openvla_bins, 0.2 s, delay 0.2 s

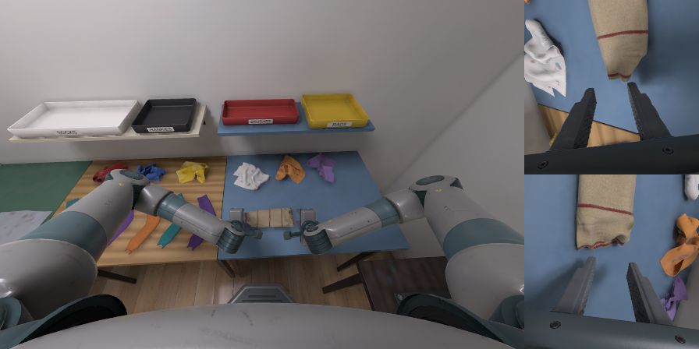R 169 192 798, 0 -3 100, 0 -100 -3, 45. L -97 191 800, 0 -3 100, 0 100 3, 45. Base. Head 0 52. Camera 807, 0 -62 -79

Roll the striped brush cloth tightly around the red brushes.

129 122 127 109 128 128 107 127 121 127 109 128 128 105 128 128 128 128 128
